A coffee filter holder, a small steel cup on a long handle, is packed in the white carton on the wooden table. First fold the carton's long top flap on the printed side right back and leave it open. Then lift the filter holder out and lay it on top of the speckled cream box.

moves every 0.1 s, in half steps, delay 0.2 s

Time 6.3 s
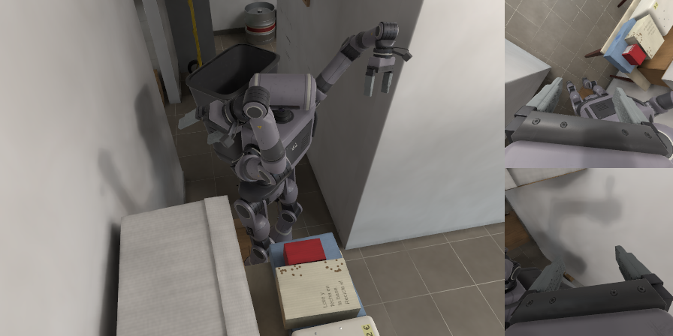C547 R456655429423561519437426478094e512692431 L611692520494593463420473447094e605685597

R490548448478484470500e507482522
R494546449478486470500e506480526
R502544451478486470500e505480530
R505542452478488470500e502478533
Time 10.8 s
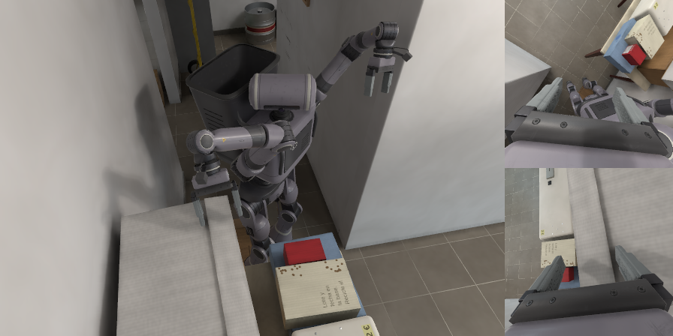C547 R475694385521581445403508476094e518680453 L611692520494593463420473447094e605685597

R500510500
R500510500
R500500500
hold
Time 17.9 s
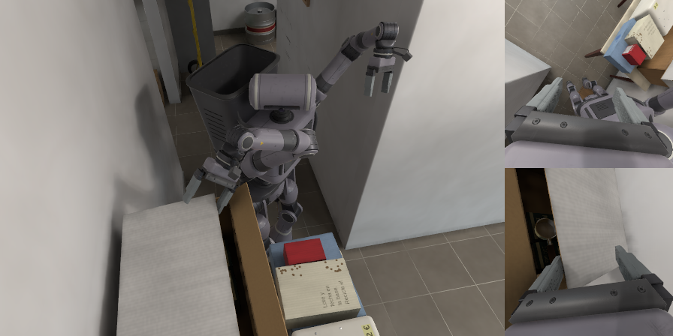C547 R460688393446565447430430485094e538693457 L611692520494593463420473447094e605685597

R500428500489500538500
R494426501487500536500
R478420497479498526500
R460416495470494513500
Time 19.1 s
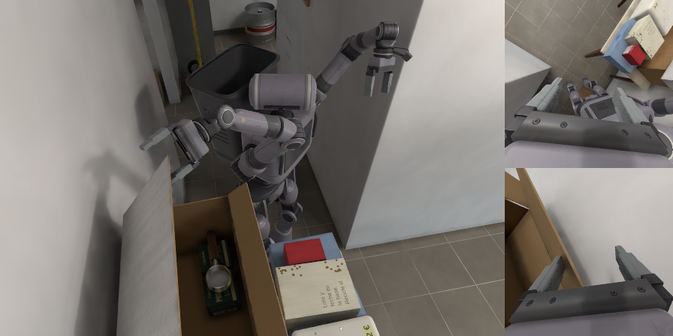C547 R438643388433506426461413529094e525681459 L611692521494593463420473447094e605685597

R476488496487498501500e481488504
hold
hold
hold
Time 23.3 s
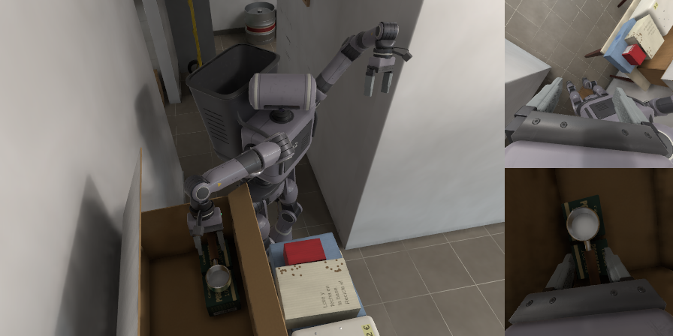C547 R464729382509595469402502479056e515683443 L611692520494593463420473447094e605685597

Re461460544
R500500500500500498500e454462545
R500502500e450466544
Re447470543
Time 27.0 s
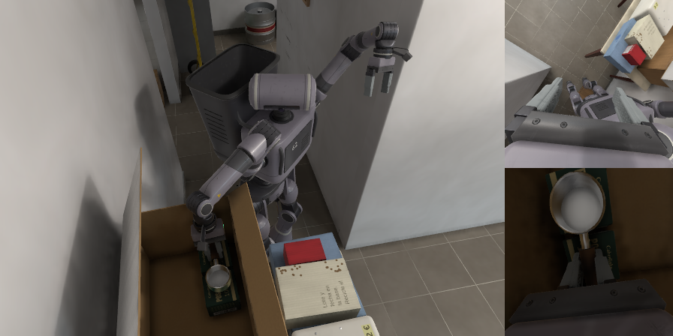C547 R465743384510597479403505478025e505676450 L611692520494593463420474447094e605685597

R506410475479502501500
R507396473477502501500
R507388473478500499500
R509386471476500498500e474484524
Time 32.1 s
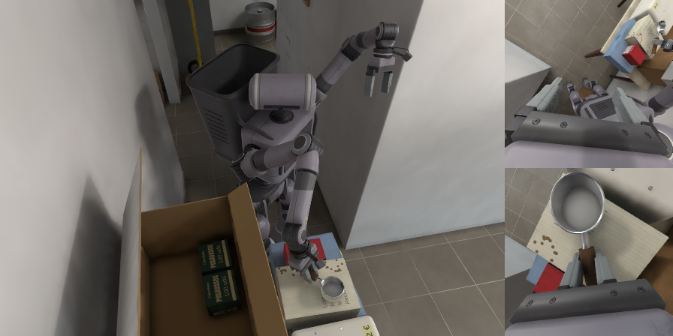C547 R543776381529594482436505423025e541697456 L611692520494593463420473447094e605685597

R499508504506498508500
R497510503504500507500
R498508500501500502500
R500508500
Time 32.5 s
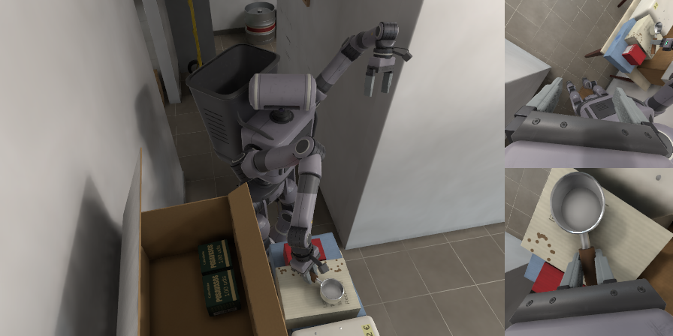C547 R542778382523597488436505423025e543700455 L611692520494593463420473447094e605685597

R500508500
R500508500
R500508500
R500496500
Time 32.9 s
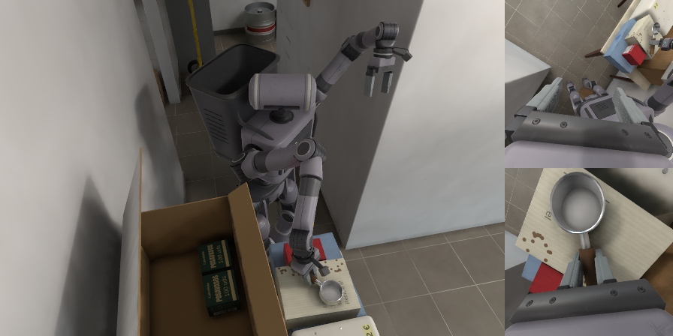C547 R542781382521597489436505423025e543701454 L611692520494593463420473447094e605685597

hold
hold
hold
hold
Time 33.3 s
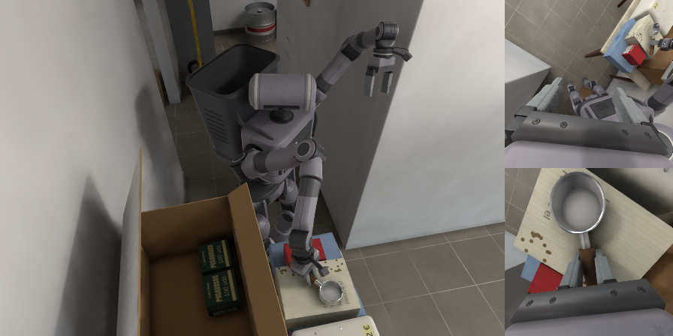C547 R542781382521597489436505423025e543701454 L611692520494593463420473447094e605685597

hold
R500498500499500498531
R502500500500500500500
hold
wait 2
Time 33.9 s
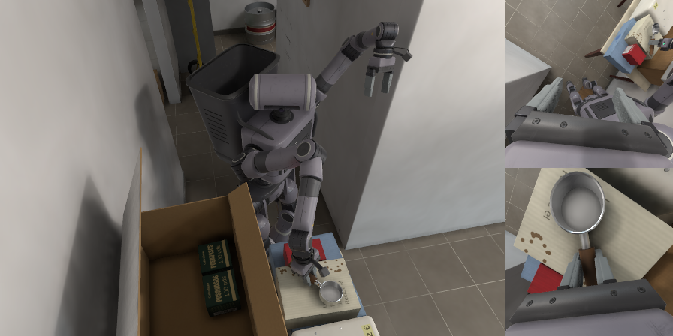C547 R542781382521597489436505423025e543702454 L611692520494593463420473447094e605685597

hold
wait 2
R498474501
R498446501
R500418500499500498500
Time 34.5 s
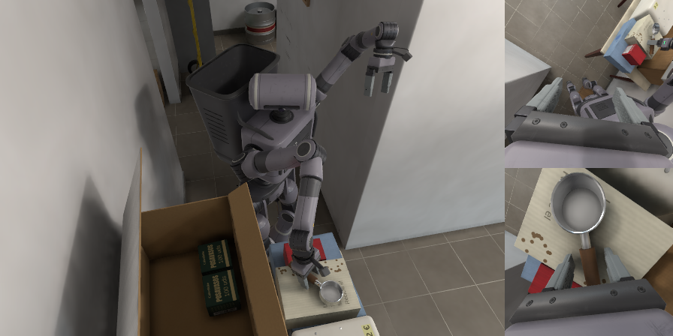C547 R542781382521597489436505423056e543701454 L611692520494593463420473447094e605685597

R500402498495502497500
R502390492489506493500
R505386489486508488500
R505386487484510488500
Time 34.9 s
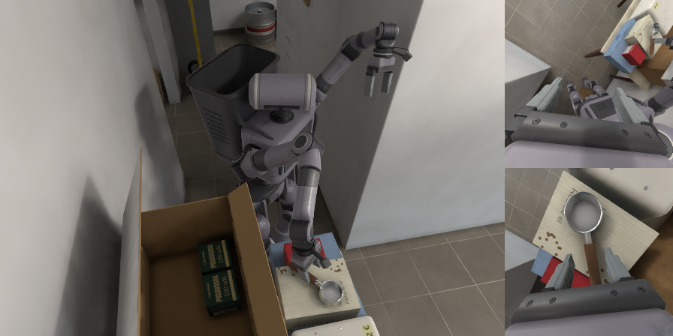C547 R542766382522597487436504423056e541696458 L611692520494593463420473447094e605685597

R501386488482510488500
R496386491484512488500e475468527
R492386492484514488510e474470523
R485386494486516490500e476476521
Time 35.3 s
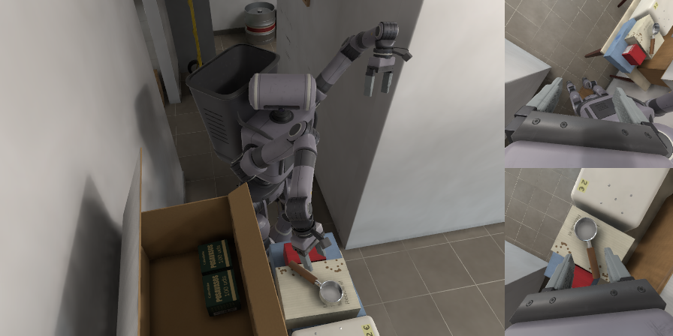C547 R543742379528593475431501428056e537690464 L611692520494593463420473447094e605685597

R480388497487518493519e478480515
R476390498489520493500e477480511
R469390499490522491527
R467390500490522491500
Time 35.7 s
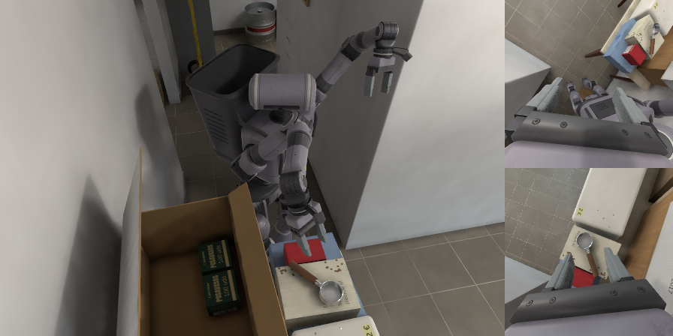C547 R540718378531587462423499436056e532684469 L611692520494593463420473447094e605685597

R465392502491522496510
R455396506490522498500
R444404511488524499500
R428412518485524504500
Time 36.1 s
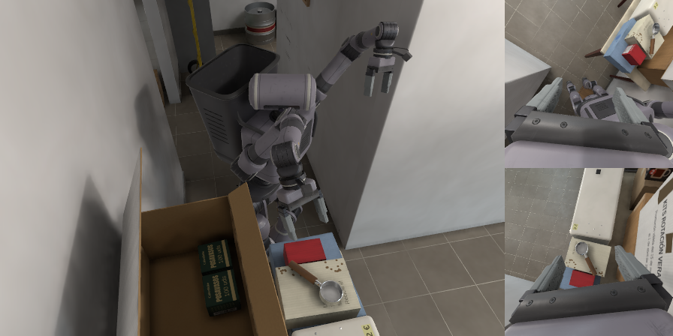C547 R533694378528583451414499449093e527680469 L611692520494593463420473447094e605685597

R418424525483526510500
R407438529485526513500
R399450533484526517500
R395458536485524519500
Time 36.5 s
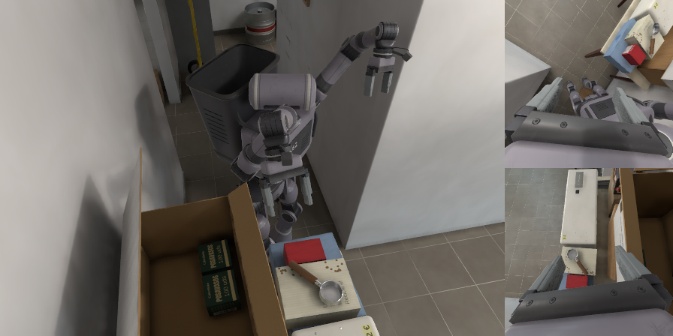C547 R518676381515578439406492466093e522677471 L611692520494593463420473447094e605685597

R394460540485524519500e511504513
R394460540485526519500e520512495
R394462538485526521500e521516480
R393462536484526523500e516514469
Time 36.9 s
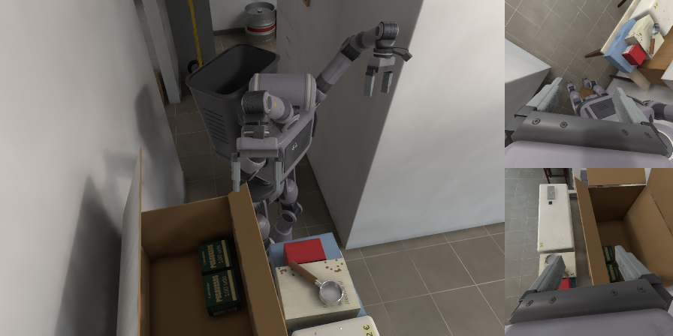C547 R497666389494571429404477485093e522677475 L611692521494593463420473447094e605685597

R391462535484524523500e507508471
R387466532486522525500
R384470528488522526500
R382474521489522528500
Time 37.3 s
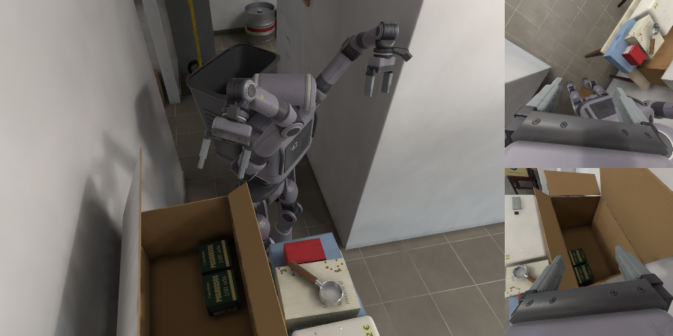C547 R474657397471559425408462506093e525679470 L611692520494593463420473447094e605685597

R383478515492520531500
R389482510494518534500
R397484508492516531500
R418486507494514523500
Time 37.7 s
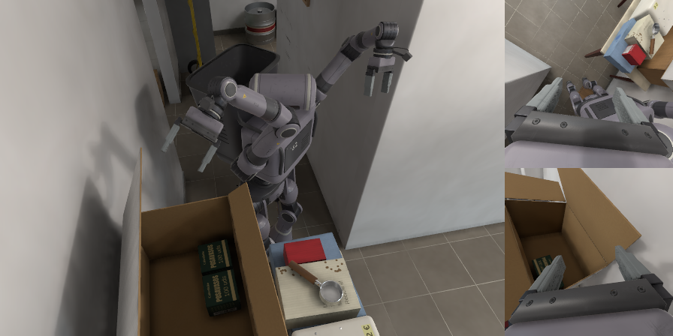C547 R453652401452547426417448521093e522678467 L611692521494593463420473447094e605685597

R441490506496510517500
R468496503
R490500500499502504500
hold
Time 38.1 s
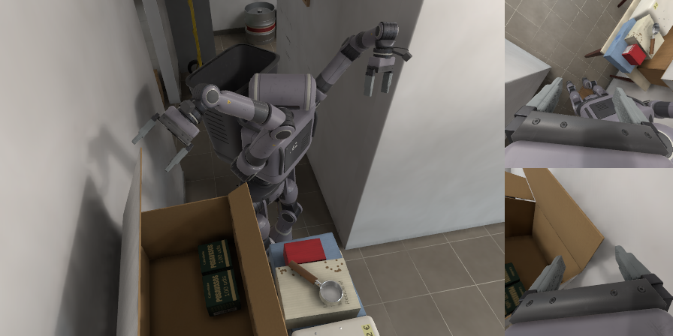C547 R432649403436532431433433531093e518676464 L611692520494593463420473447094e605685597

hold
R502500500
hold
hold
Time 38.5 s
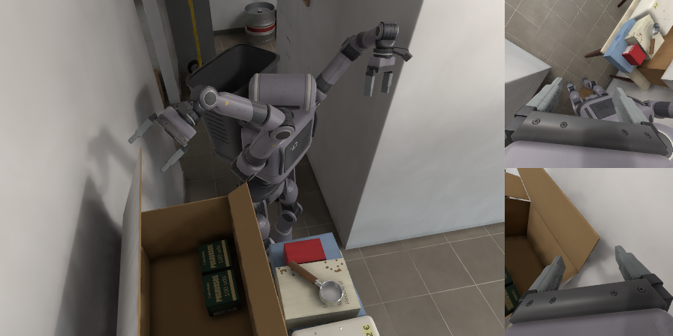C547 R430649403435531431434432532093e518676464 L611692520494593463420473447094e605685597

R502498500
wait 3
R489506479
R479514458502500500500
R479526443505498503500
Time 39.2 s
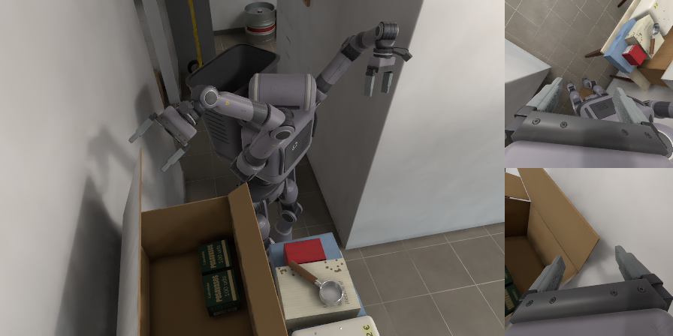C547 R431649403435531431434432532093e518676464 L611692520494593463420473447094e605685597

R490532446511496507491
R524534477518492512500
R555532511523490516486
R572534528525488516500
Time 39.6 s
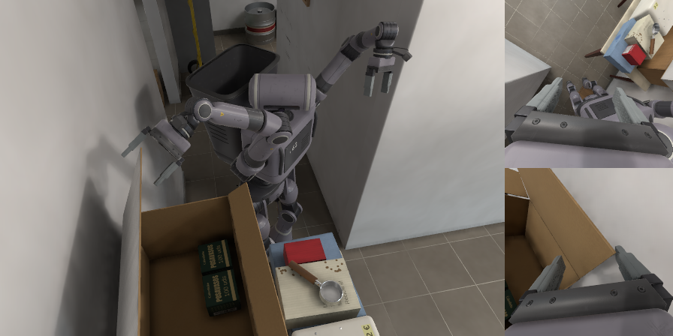C547 R427653393435532431435429529093e516677459 L611692520494593463420473447094e605685597

R570540527525490516500
R565546522523490514500
R564546515524492512500e555538517
R567536502523498516500e557552485
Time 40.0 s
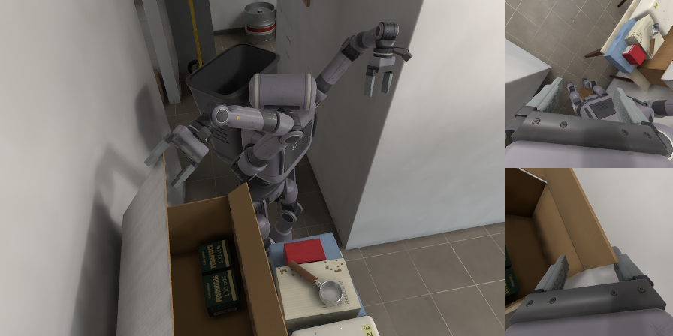C547 R440661397436536432443419511079e527681464 L611692521494593463420473447094e605685597

R567524485522504522506e558566456
R563516468520506519500e544568437
R551518461518508511514e523552438
R529530474514506491500e503522464
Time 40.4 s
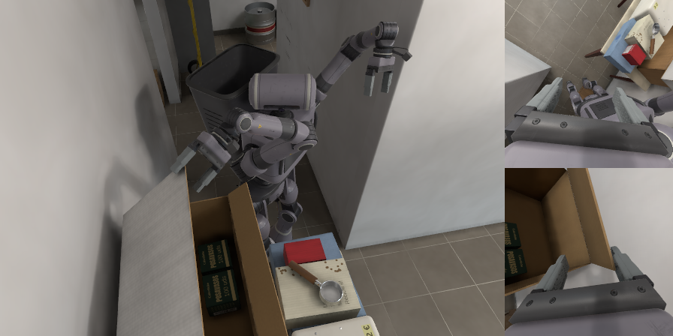C547 R454668397433538437453412496079e539692463 L611692521494593463420473447094e605685597

R510546492511502472500
R500556502509500463500
R500560500507500463500
R500558498506500466500
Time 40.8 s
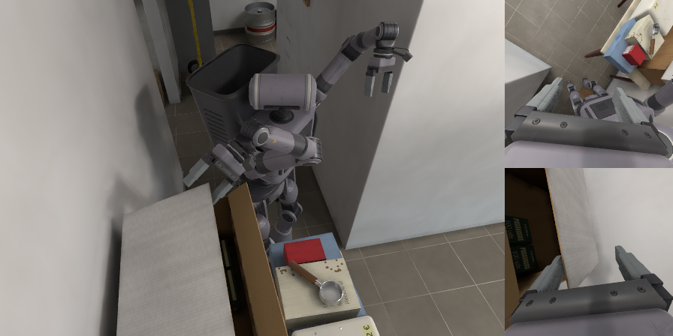C547 R461675392432548444449415488093e541698454 L611692520494593463420473447094e605685597

R500552498507500471500
R498540500506500477500
R498528500504500484500
R498518500502500492500
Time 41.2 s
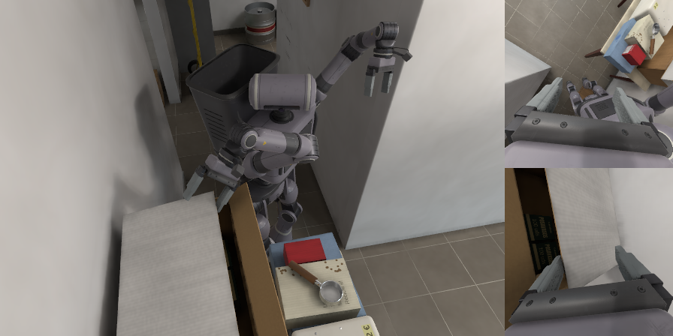C547 R461687392446566447430430484093e538694454 L611692520494593463420473447094e605685597

R500514500501500496500
R500510500
R500510500500500498500
R500510500501500496500
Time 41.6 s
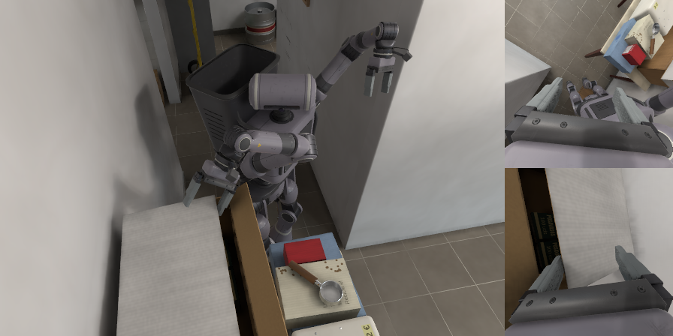C547 R461692392451571449425436483093e537693454 L611692520494593463420473447094e605685597

R500510500
R500508500500500498500
R504504501
R514492503
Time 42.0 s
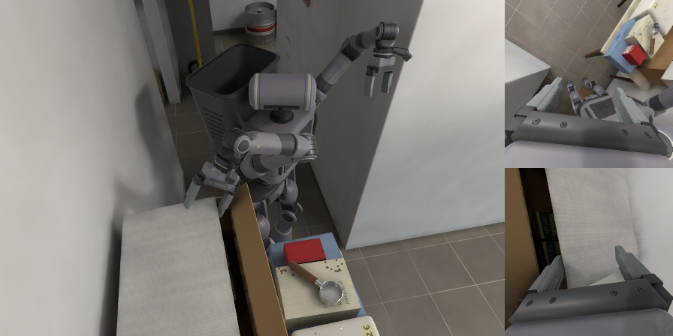C547 R461694392453572449424438483093e537694454 L611692520494593463420473447094e605685597

R523478508
R526464510
R525456516500500498500
R520442529498498493500
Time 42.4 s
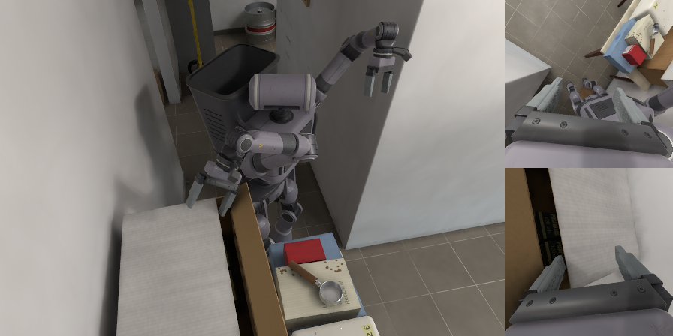C547 R463692393453572449423438483093e538694454 L611692520494593463420473447094e605685597

R516432543495496486500
R512432554491496479500
R505440555490494475500
R502454544492494475500
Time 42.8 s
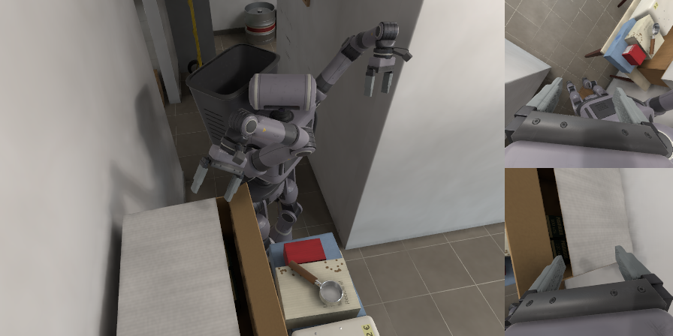C547 R468681399457573447421441483093e534689459 L611692520494593463420473447094e605685597

R501466531492496482500
R502482517496498491500
hold
hold
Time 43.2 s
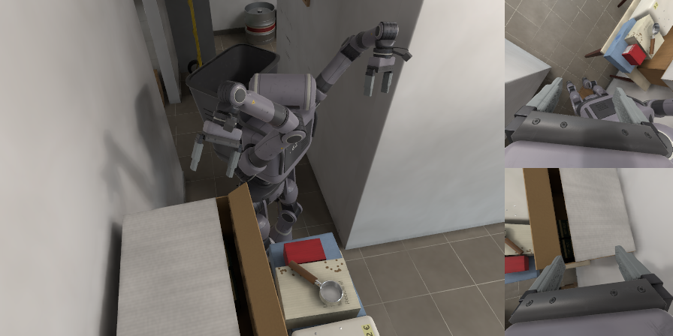C547 R469670408471576441413454484093e527681465 L611692521494593463420473447094e605685597

hold
hold
hold
R499500498
